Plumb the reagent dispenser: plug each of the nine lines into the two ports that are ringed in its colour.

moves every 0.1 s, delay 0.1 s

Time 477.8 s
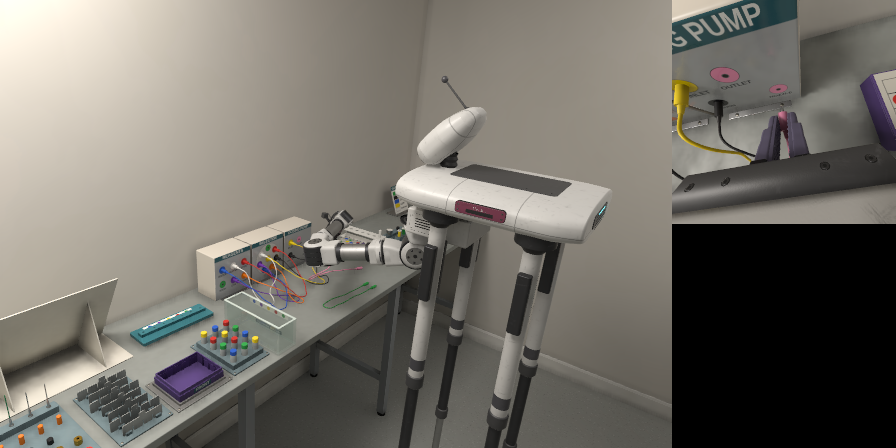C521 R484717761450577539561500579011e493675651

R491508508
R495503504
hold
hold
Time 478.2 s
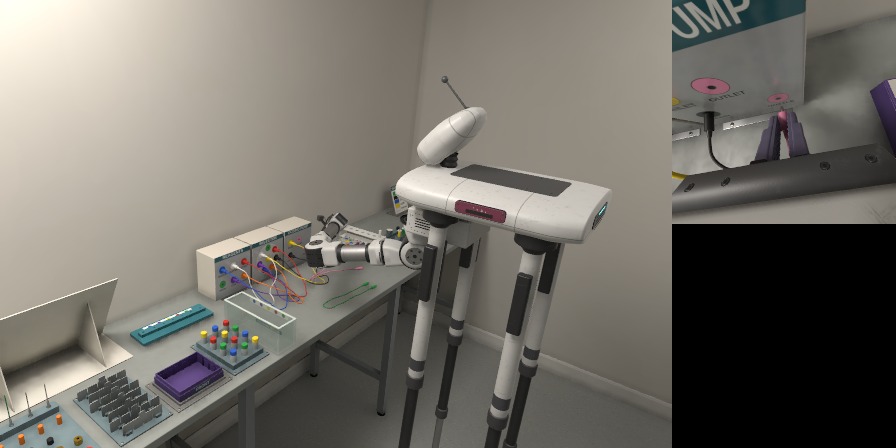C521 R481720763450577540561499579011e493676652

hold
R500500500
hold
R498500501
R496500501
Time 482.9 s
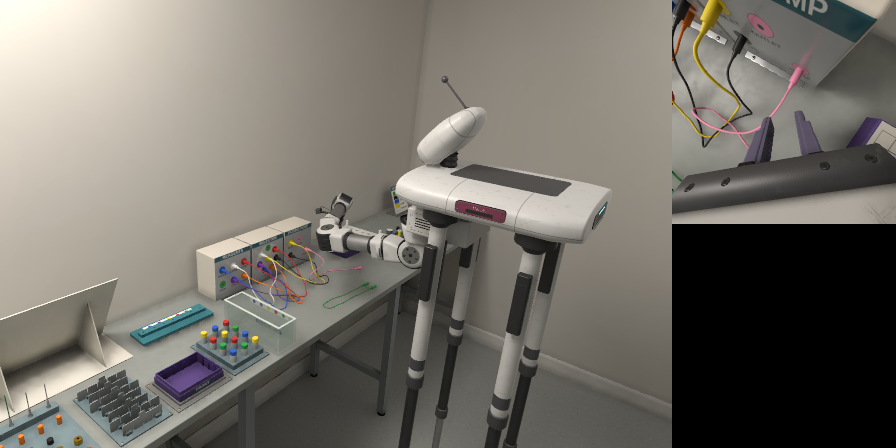C521 R495713759467594492476499597029e504664676

R520499496505453491500e504481507
R522500496504451495500e505488507
R522500495502450498500e505489506
R522500495501449500500e504494504
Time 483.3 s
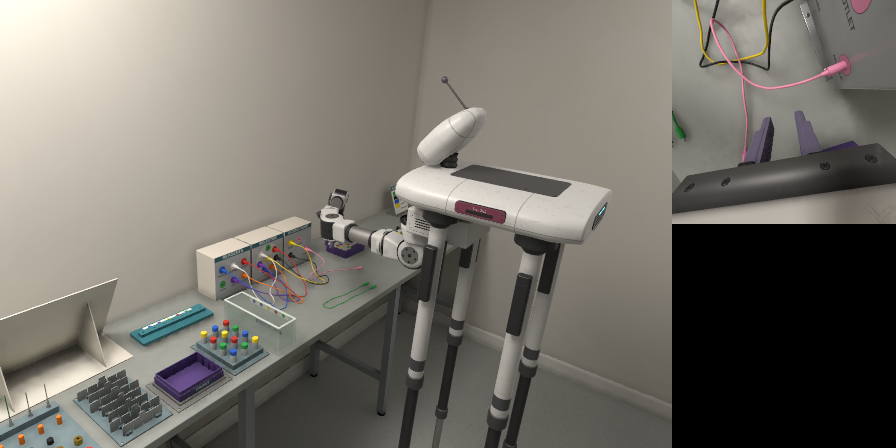C521 R504712758487598483420500560029e506657679

R522500495500449501500e503499502
R522501495500449501500e501497502
R522501496500449501500e498497498
R522500496500449500500
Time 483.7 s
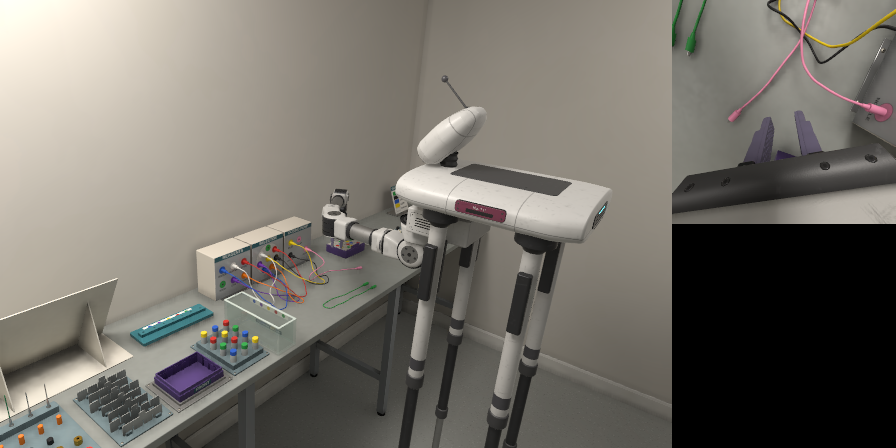C521 R513712757501598479400500492029e506656679

R522500495500450500500
R522500495499450499500
R522502495497449498500
R522503496497449496500
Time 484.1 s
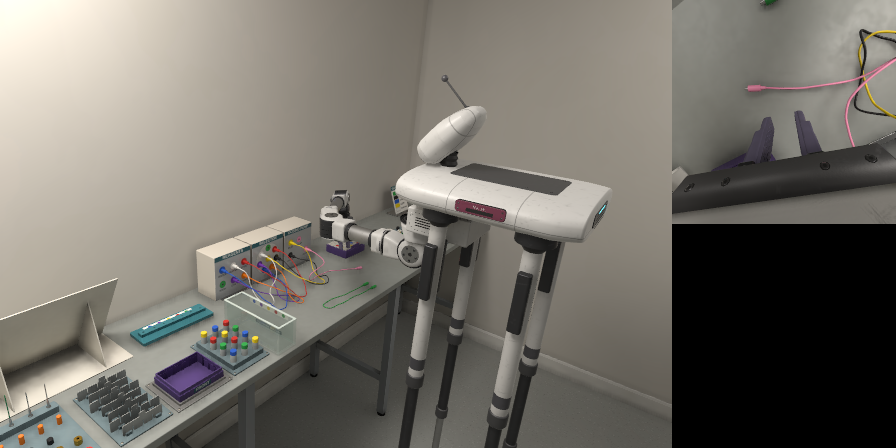C521 R522713755516597485430500428029e503659675

R522504496497450496500
R522504496498450496500
R521504496499452495500
R519503496500455495500
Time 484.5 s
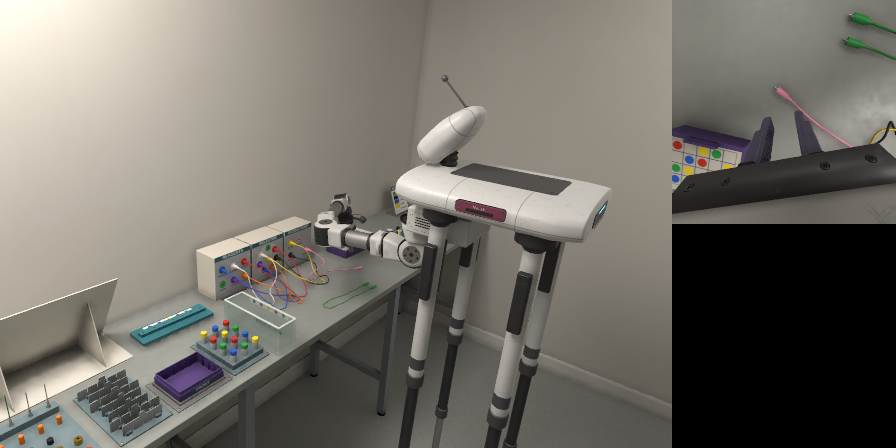C521 R531714754529596498494500400029e497664666

R515503497500465496500
R510502498500477498500
R505501499500489499500
hold
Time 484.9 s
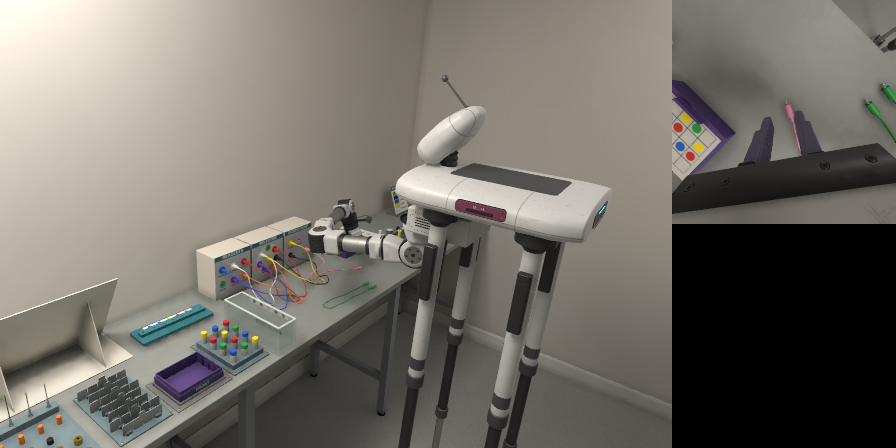C521 R537715753532594513537500407029e495666660

hold
R500500500500500500500
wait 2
R501509500502499494500
R502520499504498488500
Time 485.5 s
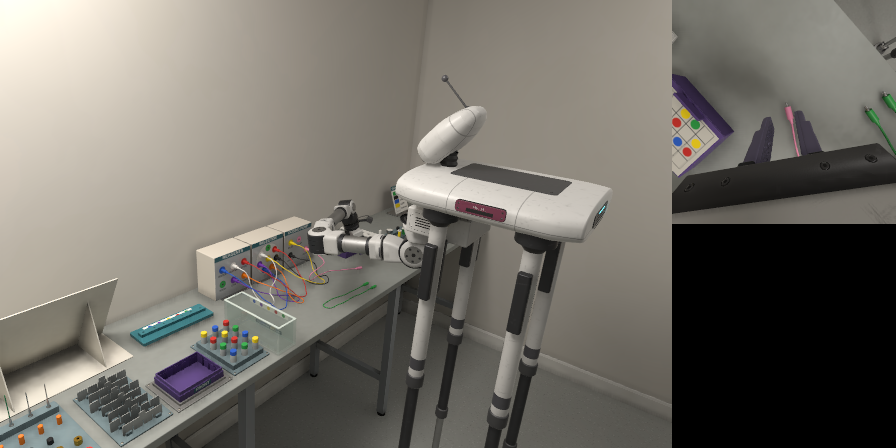C521 R537715753532594513538500408029e494667659

R502532498507496481500
R503537498509496478500
R503534498507497483500
R502525499504498490500
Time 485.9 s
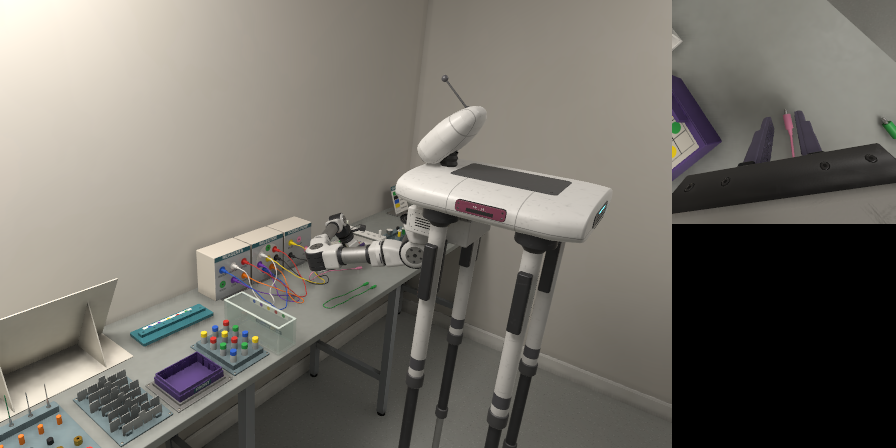C521 R538729753554580526543500410029e496686648

R501516500
R501510500501500499471
R500505500
hold
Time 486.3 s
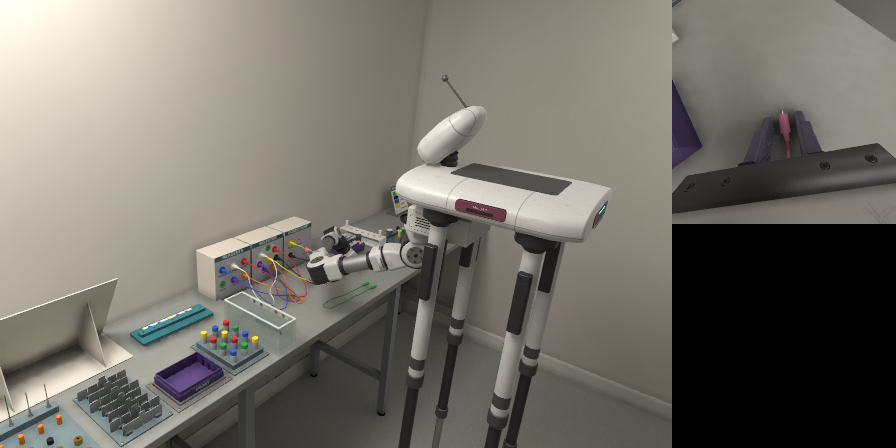C521 R538734753558576529544501410029e497690646

R499502500499500500500
R500502499
hold
hold
